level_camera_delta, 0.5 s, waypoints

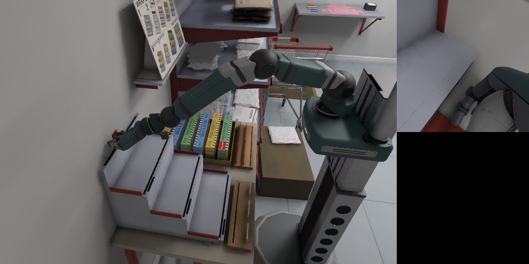R -318 634 756, -84 32 43, -42 10 -90, 17, tips 19 9 125, 20 38 114, 7 44 74. Base. Camera 1845, 0 62 78, 100 1 0

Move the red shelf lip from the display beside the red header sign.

R495500496500500500509t490495499i500508504m500500500 B500500500
